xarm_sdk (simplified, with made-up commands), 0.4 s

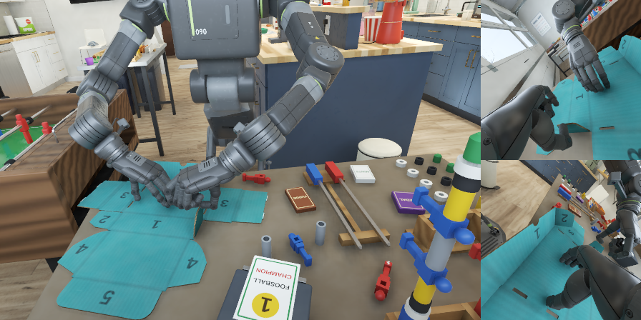R 480 -114 17, 1 0 -100, 3 100 0, 76, tips 15 2 125, 20 91 126, 3 95 125, -12 95 122, -28 96 107. L 581 18 63, 9 -29 -95, -28 91 -30, 24, tips 17 -21 105, 16 -76 107, 6 -43 74, -10 -40 66, -21 -39 60. Base. Camera 1056 201 450, -87 -12 -48, -11 99 -5
right.set_servo_cartesian([479.9, -114.4, 16.8, 179.9, 0.6, 178.0])
right.set_gripper_position(677)
right.move_thumb(14.8, 1.7, 124.8)
right.move_index(20.2, 91.4, 125.5)
right.move_middle(3.0, 94.9, 124.8)
right.move_ring(-12.4, 95.0, 121.7)
right.move_little(-28.1, 96.1, 106.6)
left.set_servo_cartesian([581.4, 17.5, 62.6, -162.3, 0.2, -162.8])
left.set_gripper_position(210)
left.move_thumb(17.0, -21.1, 104.8)
left.move_index(16.2, -76.2, 107.3)
left.move_middle(6.3, -43.5, 74.5)
left.move_ring(-10.2, -40.2, 66.2)
left.move_little(-21.4, -39.1, 59.9)
base.move(0.0, 0.0, 0.0)

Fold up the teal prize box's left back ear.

right.set_servo_cartesian([477.7, -117.6, 5.5, 181.2, 0.0, 178.1])
right.set_gripper_position(693)
right.move_thumb(14.9, -0.2, 124.8)
right.move_index(20.6, 93.8, 125.4)
right.move_middle(3.7, 92.8, 124.8)
right.move_ring(-12.4, 95.2, 121.6)
right.move_little(-28.0, 96.2, 106.6)
left.set_servo_cartesian([577.0, -31.0, 23.5, -167.7, 0.1, -162.9])
left.set_gripper_position(249)
left.move_thumb(17.6, -16.2, 106.9)
left.move_index(16.2, -76.3, 107.3)
left.move_middle(6.3, -43.5, 75.0)
left.move_ring(-10.6, -40.2, 66.2)
left.move_little(-21.0, -39.5, 59.7)
base.move(0.0, -0.2, 0.0)
